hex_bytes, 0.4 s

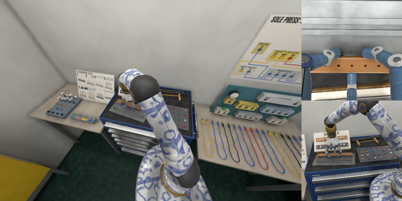R -157 610 502, 1 100 0, -64 0 77, 45, tips 0 -30 146, 25 14 146, -28 17 147. Base. Camera 1605, 0 74 67, 100 0 0

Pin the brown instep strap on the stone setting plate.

805801868800800800C8A8008008008028088017F97EF7FE800800800
